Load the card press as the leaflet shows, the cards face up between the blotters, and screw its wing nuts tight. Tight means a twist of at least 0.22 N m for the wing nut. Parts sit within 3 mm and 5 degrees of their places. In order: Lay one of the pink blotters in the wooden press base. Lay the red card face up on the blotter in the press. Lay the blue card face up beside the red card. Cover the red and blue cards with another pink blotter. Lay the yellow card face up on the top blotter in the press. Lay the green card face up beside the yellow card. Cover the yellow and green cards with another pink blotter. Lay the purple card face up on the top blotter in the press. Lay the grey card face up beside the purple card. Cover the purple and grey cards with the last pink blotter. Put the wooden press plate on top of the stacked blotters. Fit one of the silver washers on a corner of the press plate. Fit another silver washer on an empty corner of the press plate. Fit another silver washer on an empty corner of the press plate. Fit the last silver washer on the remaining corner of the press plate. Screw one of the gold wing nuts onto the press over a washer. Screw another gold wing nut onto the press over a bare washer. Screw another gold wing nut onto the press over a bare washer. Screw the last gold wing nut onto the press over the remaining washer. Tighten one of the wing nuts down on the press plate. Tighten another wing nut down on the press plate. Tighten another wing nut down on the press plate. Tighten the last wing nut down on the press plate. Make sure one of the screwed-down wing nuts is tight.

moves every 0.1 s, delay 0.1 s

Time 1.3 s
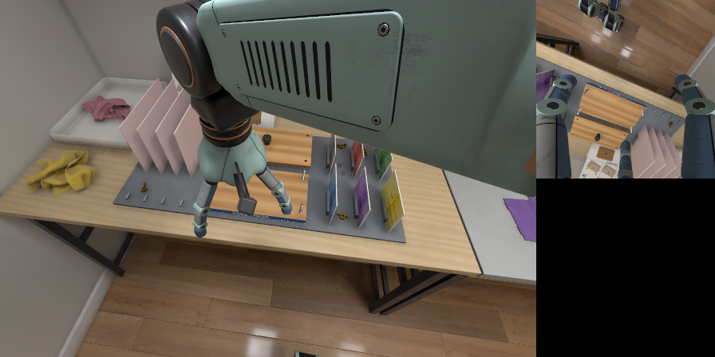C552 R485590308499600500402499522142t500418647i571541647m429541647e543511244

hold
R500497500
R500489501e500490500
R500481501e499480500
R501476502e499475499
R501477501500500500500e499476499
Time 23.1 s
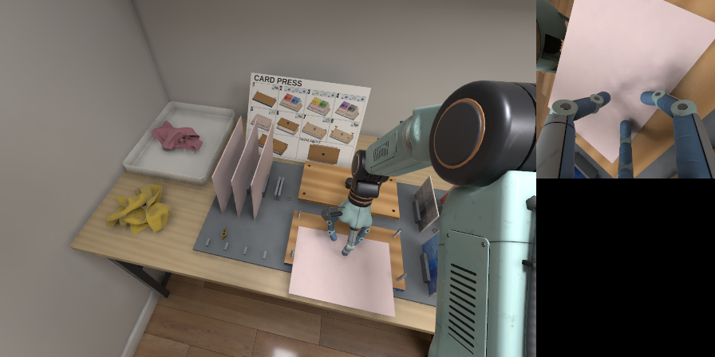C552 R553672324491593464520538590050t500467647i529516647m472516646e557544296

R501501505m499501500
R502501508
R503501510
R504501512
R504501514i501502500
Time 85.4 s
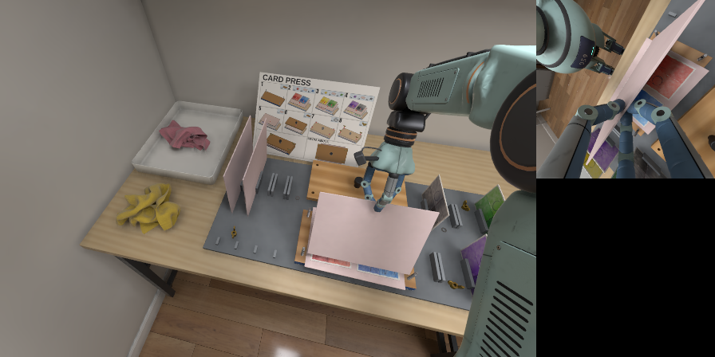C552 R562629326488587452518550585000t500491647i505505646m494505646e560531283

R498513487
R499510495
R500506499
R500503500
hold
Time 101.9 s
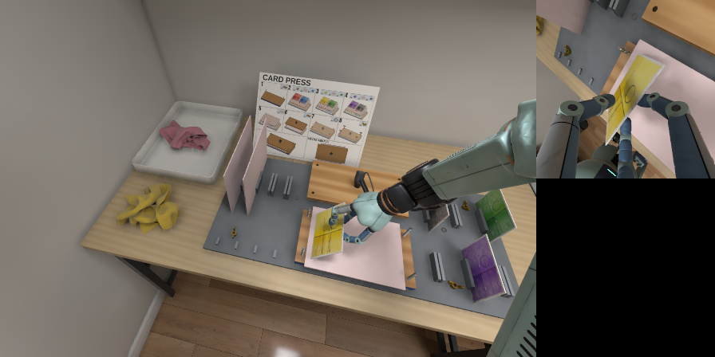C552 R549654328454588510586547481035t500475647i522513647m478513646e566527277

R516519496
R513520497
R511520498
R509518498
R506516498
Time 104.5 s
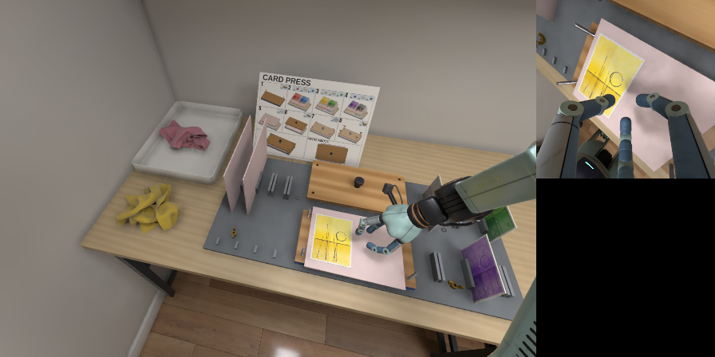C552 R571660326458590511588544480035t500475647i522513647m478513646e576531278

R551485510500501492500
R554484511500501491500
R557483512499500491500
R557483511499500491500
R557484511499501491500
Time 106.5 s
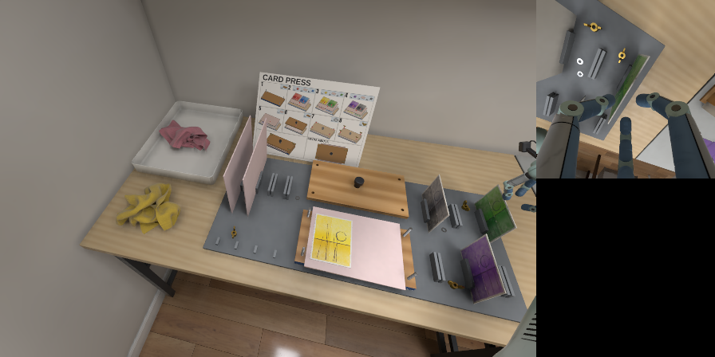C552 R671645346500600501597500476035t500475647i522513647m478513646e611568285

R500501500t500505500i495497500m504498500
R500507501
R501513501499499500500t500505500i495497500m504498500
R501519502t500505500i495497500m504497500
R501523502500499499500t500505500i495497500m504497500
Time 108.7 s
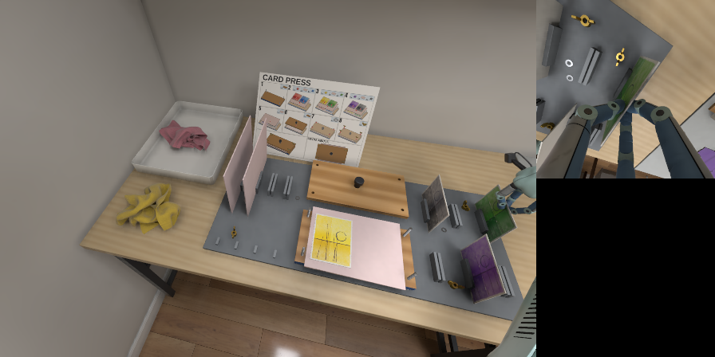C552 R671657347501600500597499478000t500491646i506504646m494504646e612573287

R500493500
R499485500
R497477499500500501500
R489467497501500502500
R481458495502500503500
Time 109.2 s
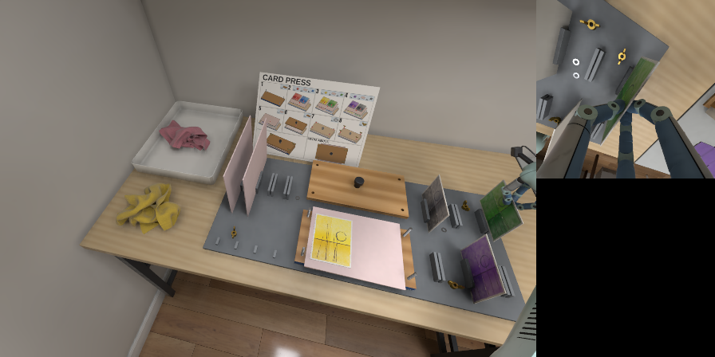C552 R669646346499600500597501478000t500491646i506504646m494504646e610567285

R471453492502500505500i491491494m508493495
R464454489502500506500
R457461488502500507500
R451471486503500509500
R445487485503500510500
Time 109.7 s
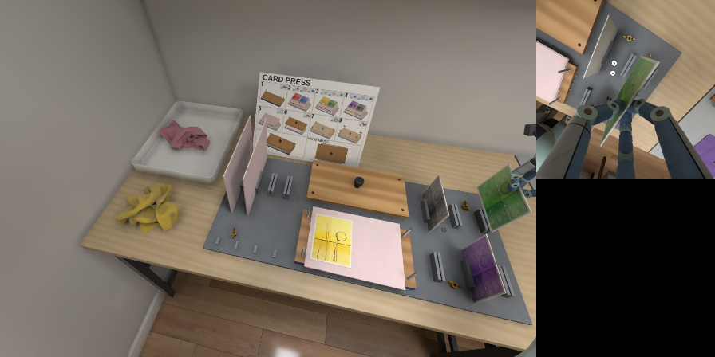C552 R649625341489599506597512478000t500491647i506504646m493504646e598541276

R442500483502500511500
R442511484502499511500
R442517484502499511500
R442521484501500511500
R443524484501500511500
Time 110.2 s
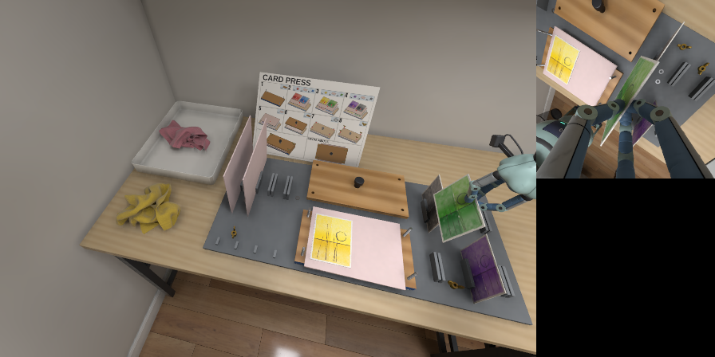C552 R620629332472596509594529480000t500491647i506504646m493504646e587529270

R443525484501500511500i491490493m507493494
R443525484501500511500
R444524485500500509500
R450522486500500506500
R461517489500499504500
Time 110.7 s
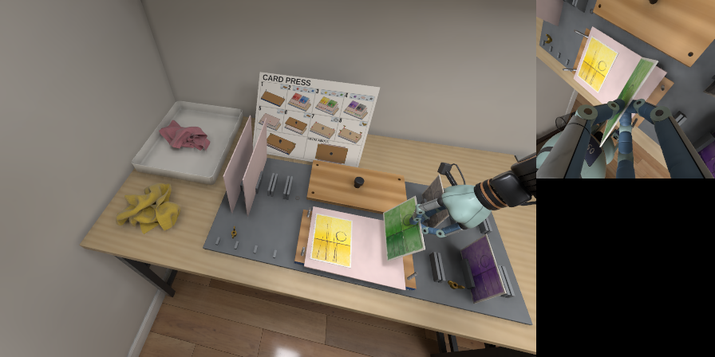C552 R586643323456589511587546480000t500490647i506503646m493504646e579525268

R475510492
R488505496
Rm506493495
hold
hold
hold
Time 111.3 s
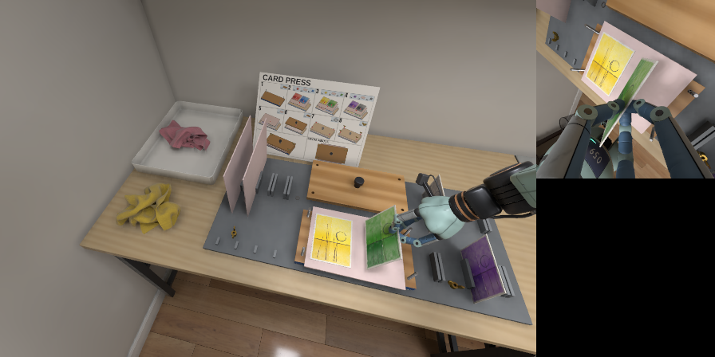C552 R580646321454588510586547481000t500490647i506503646m493504646e577524268

R496504501501501500500
R492509502501502500500
R491512502501501500500
R494511502501501500500
R497509501
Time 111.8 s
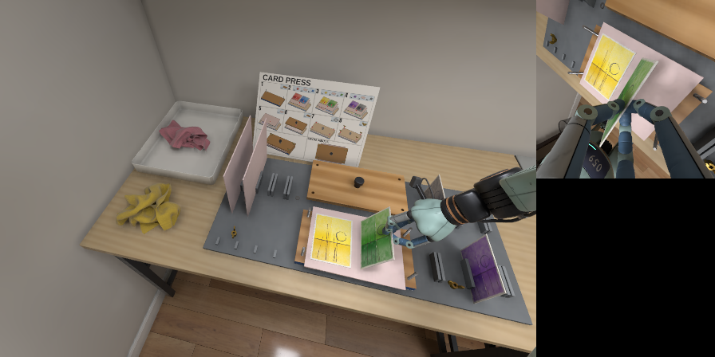C552 R576650322454588512586547480000t500490647i506503646m493504646e577526270

R499506500i492490493m506493496
R500503500
R500501500
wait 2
Rt500505498i496495497m503496498
Rt500501500i499500500m501500500
Rt500498500i502501500m498501500
Rt500496500i504502500m496502500
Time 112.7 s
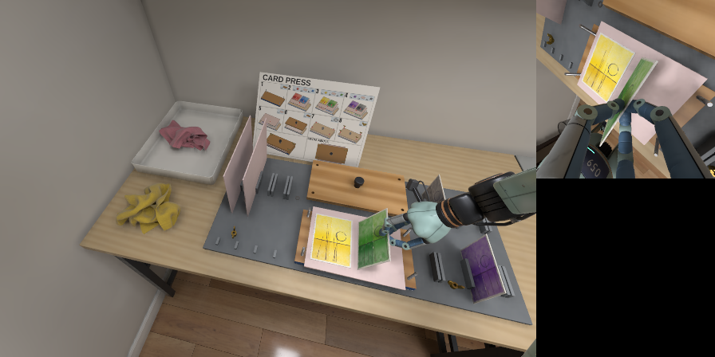C552 R576652322454588513586547480002t500489647i506504647m493504647e577526271

Rt500490499i510505500m491505500
Rt500484499i516509500m486508500
Rt500489499i513507500m489507500
Rt500495500
hold
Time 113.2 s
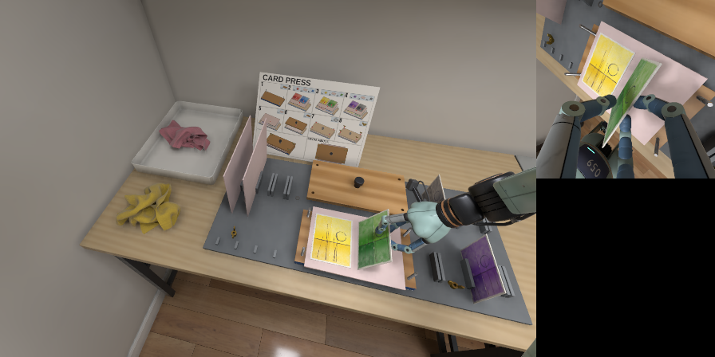C552 R576652322454588513586547480033t500474646i520512646m480512646e577526271

hold
R503501499
R508503498499499500500
R513507497499498500500
R517511497
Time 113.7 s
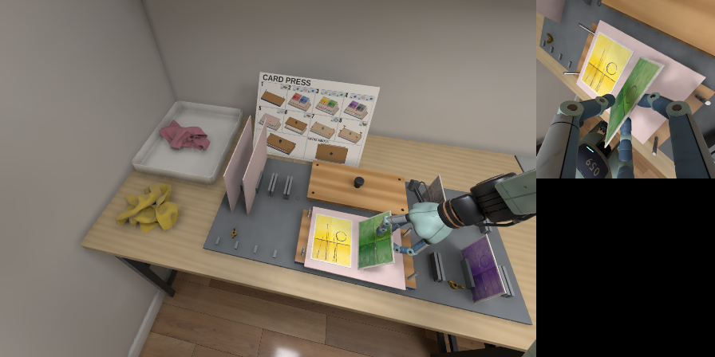C552 R579653321454588511586547480035t500474647i522513646m478513646e580528272

R518515496
R516518496
R514519497500500499500
R512520497
R509518497
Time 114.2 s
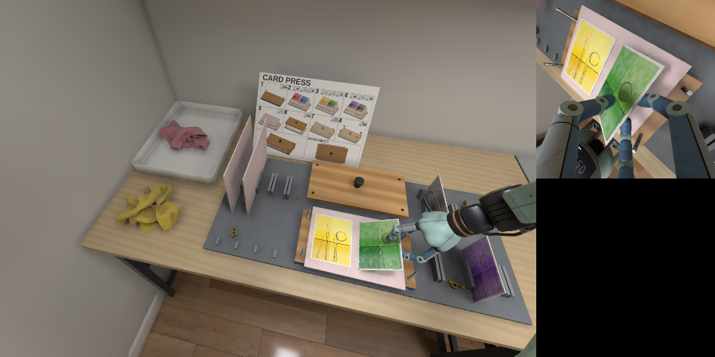C552 R587662320454588511586547481035t500474647i522513646m478513646e587534277

R507516498
R505513499
R503511500
R502507500
hold
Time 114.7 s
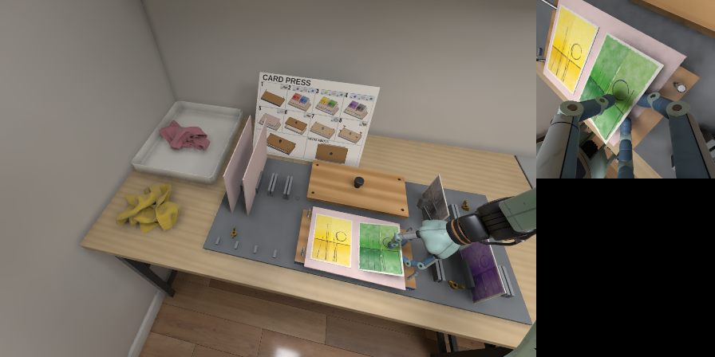C552 R590670319454588511586547481035t500474647i522513646m478513646e591539279

hold
hold
R507497498
R514493496499500501500
R512484496
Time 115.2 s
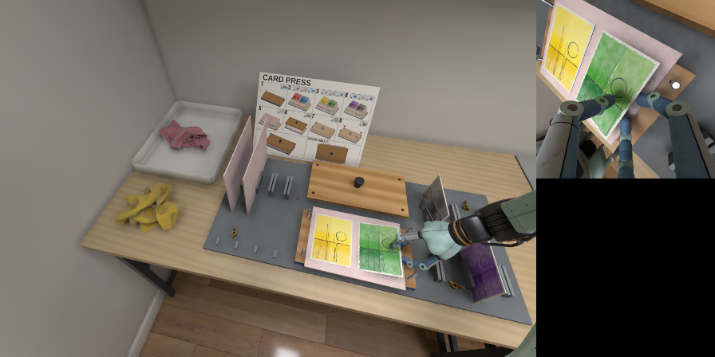C552 R593668318454588511586547481035t500474647i522513646m478513646e592539278

R507479498
R502485500
R501495500
hold
hold
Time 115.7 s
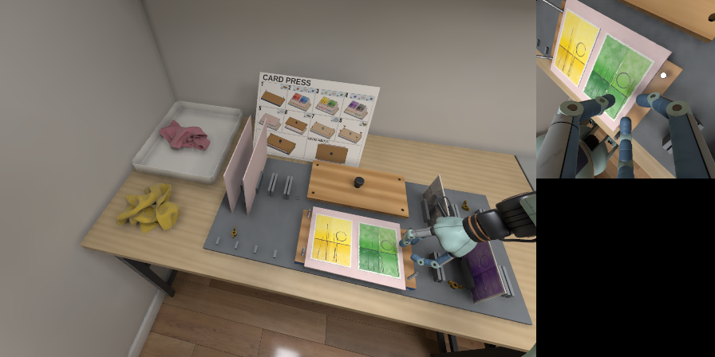C552 R595662317454588510586547480035t500474647i522513646m478513646e591536275

R494495505500500499500
R486488511500500497500
R475482520500500494500
R466478528500500492500
R459477534500500491500
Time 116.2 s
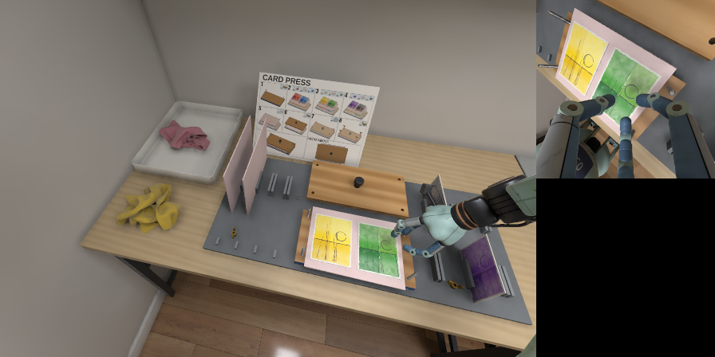C552 R587657324460591510589542480035t500474647i522513646m478513646e584532275

R455477536499500491500
R454477538499500491500
R454478538499501491500
R454478538499501491500
R454477539498500491500
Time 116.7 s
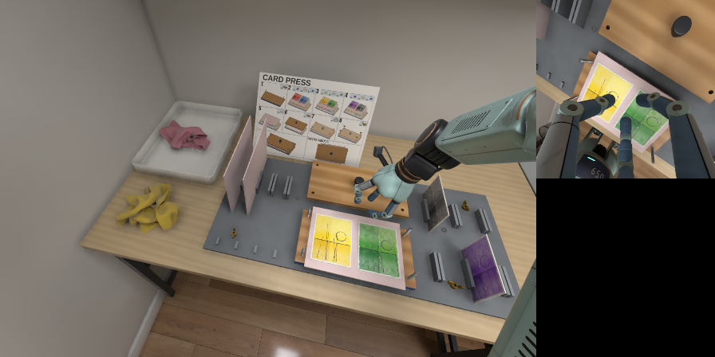C552 R561643346478597508595523479035t500474647i522513646m478513646e562526276

R453477539497500491500
R453478539497501491500
R454479538497501491500
R454478538497501492500
R456479536498501494500
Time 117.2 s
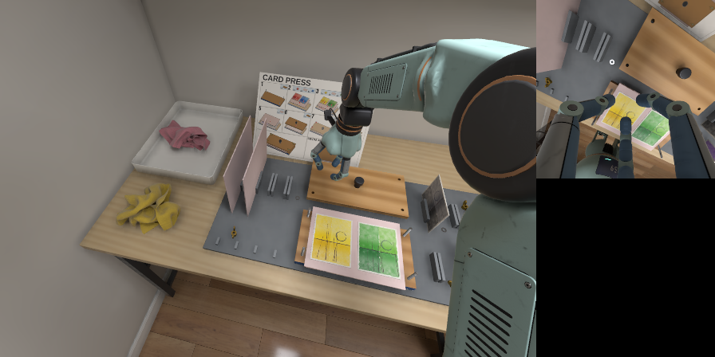C552 R538632364494600502597506478035t500474647i523513646m478513646e550531283

R461482533498500495500
R470486525
R480491516
R491496508
hold
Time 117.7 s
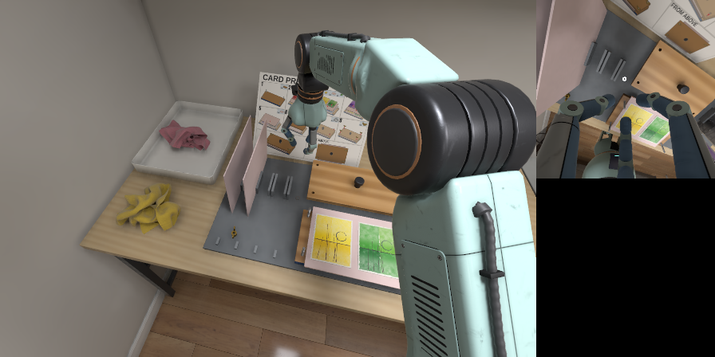C552 R521624377500600500597500477035t500474647i523513646m478513646e539543295

R500500500500500500500
hold
hold
hold
R501500500 B500503500
B500510500
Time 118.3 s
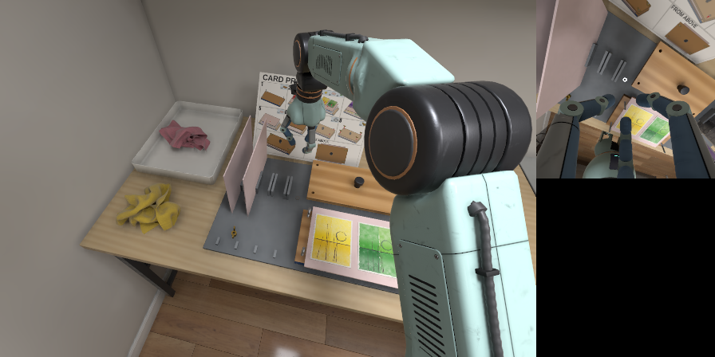C552 R521624378500600500597500477035t500474647i523513646m478513646e539544295

B500517500
B500523500
B500528500
B500532500
B500533500
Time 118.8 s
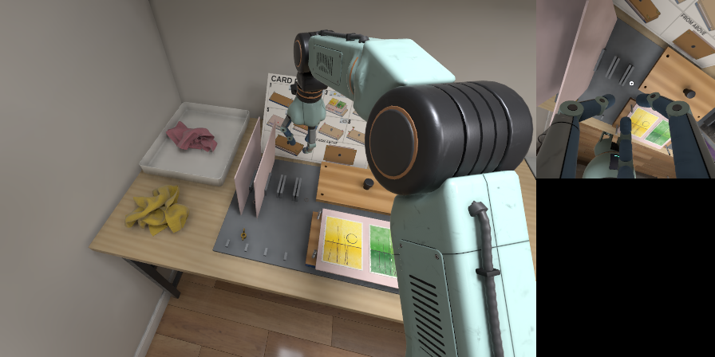C552 R521624378500600500597500477035t500474647i523513646m478513646e537543295

B500533500
B500532500
B500529500
B500524500
B500519500
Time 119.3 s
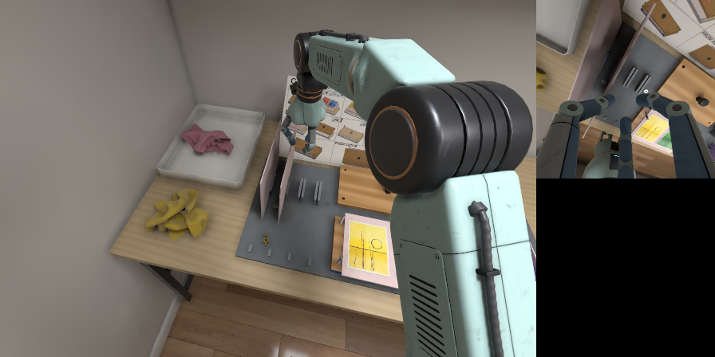C552 R521624377500600500597500477035t500474647i523513646m478513646e539543295

B500512500
hold
hold
hold
hold
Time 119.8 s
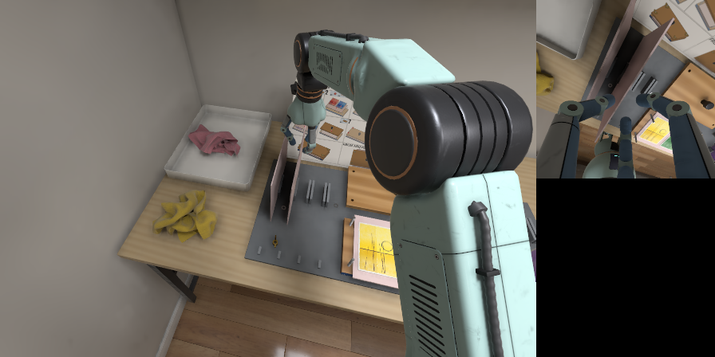C552 R521624378500600500597500477035t500474647i523513646m478513646e539543295

hold
hold
hold
R500506499t500505500i496498500m504498500
R498514498
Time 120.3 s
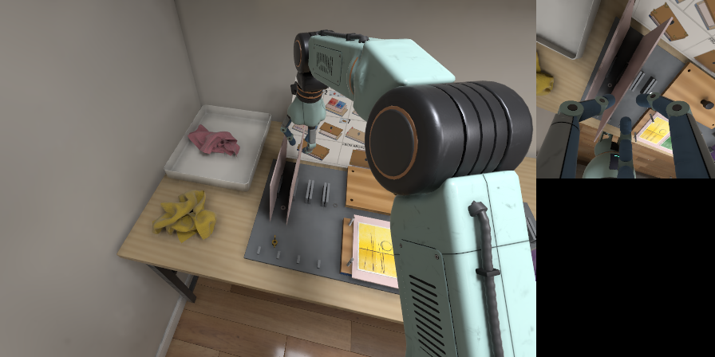C552 R521624378500600500597500477035t500475647i522513646m478513646e539544295

R498520497t500505500m504498500
R499522498t500505500i496498500m504497500
R500518499t500505500i496498500m504497500
R500513499t500505500i496498500m504497500
R500506500t500505500i496498500m504498500
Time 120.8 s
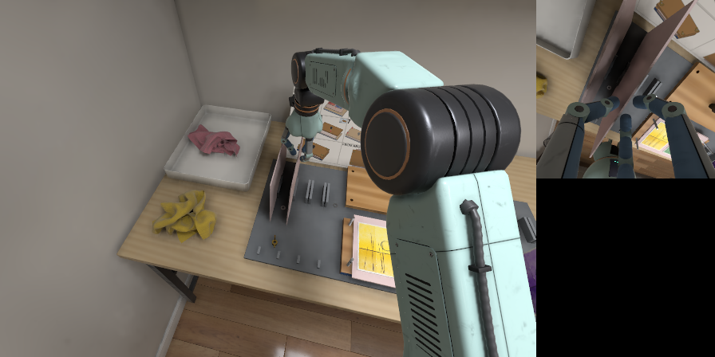C552 R521634376500600500597500477020t500483647i517510646m484509647e539545296

Rt500505500i496498500m504498500
R500500500t500505500i496498500m504498500
Rt500505500i496498500m504497500
Rt500505500i496497500m504497500
Rt500500499i496497500m505497500
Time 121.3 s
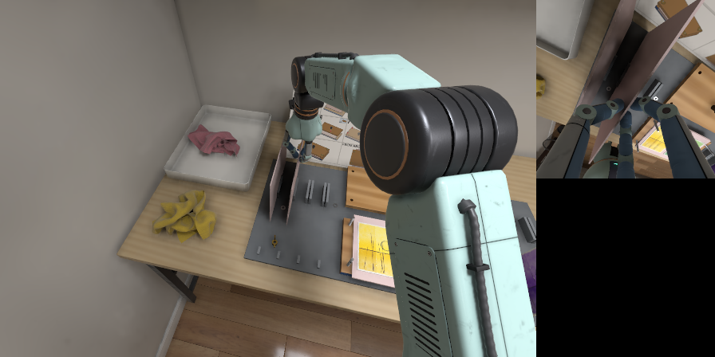C552 R521635376500600500597500477008t500490647i511507647m489507647e539545296

Rt500500499i500499500m506496499
Rm506496499
Rt500507498i494496497m506496496
Rt500512495i488493493m511493492
Rt500516492i483490489m515490488
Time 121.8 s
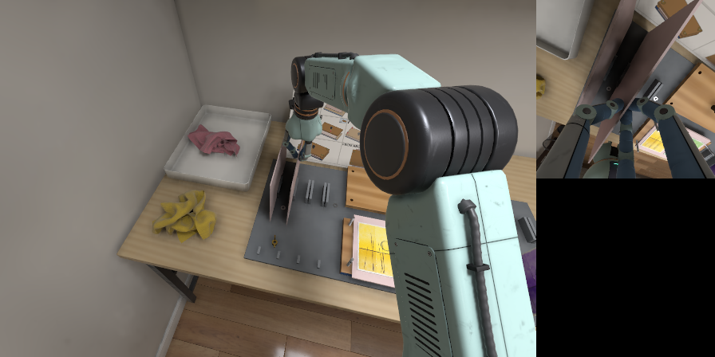C552 R521635376500600500597500477002t500490647i509505646m495505647e539545296

Ri485491490
Rm514489489
hold
Rm513490490
R500497500
R500494500
R500487500
R501481499500499500500
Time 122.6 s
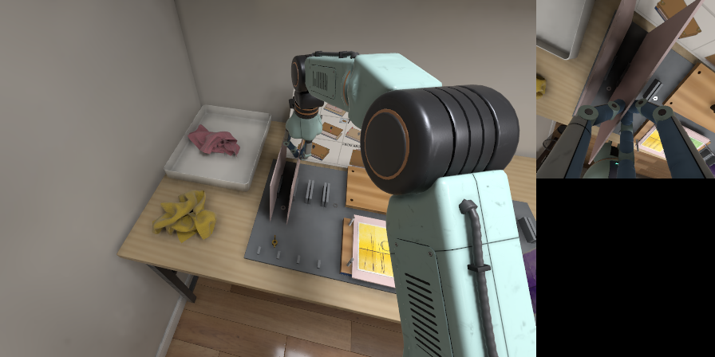C552 R521634376500600500597500477000t500491647i507505645m495505646e539545296

R505476497500496501500
R512475493500492503500
R525479487501485505500
R536486481500478508500
R543492476499473509500
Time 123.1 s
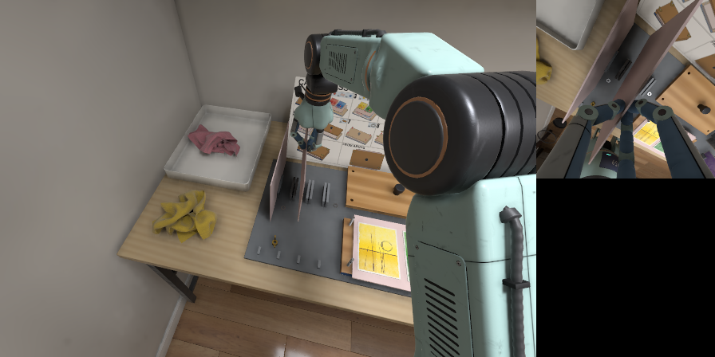C552 R528622372495600501600505495000t500491647i507505645m495505646e546536288

R547497474498470510500
R547499475497469510500
R549499475496468510500
R548500475495469510500
R548500474493468509500
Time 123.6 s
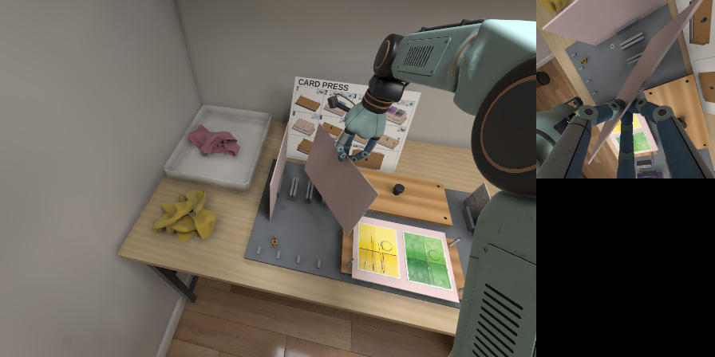C552 R553620358479597488584524548000t500491647i507505645m495505646e560532284

R548500475492469508500
R547500475492469507500
R547500475491469506500
R547500475491471504500
R546500475492475503500
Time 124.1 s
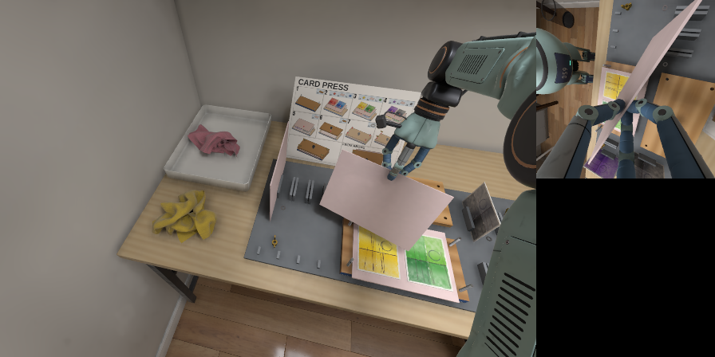C552 R579620344480591463541542581000t500491647i507505645m495505646e571538288

R543500476493481502500
R534500481495488500500
R522500488497494499500
R510500495
R503500499
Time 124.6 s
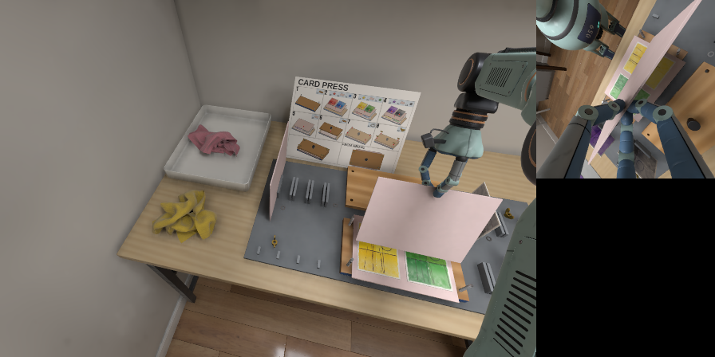C552 R598620334488587451519550584000t500491647i507505645m495505646e576539287

hold
hold
R498503494
R496507486
R494510478
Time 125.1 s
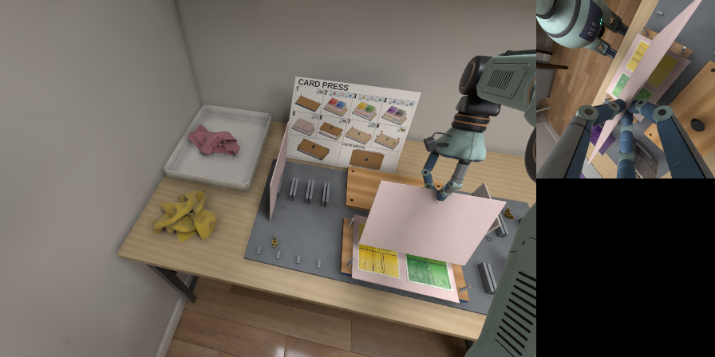C552 R597621332489586451519550584000t500491647i507505645m495505646e575539287

R493513472500500499500
R492515470
R492515471
R494513479
R497512488
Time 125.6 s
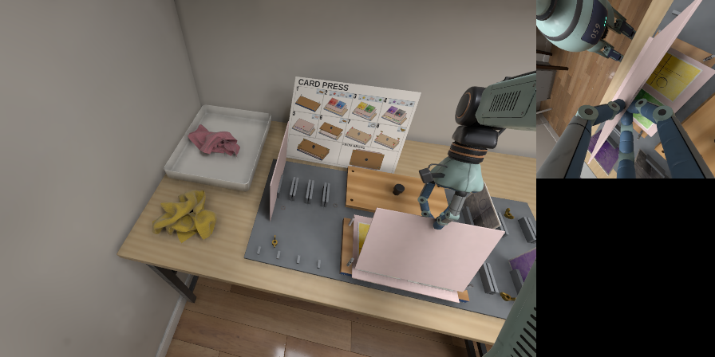C552 R593629317489587451520550584000t500491647i507505645m495505646e573530279

R499509495
R499506498
R500503500
Rm514490490
hold
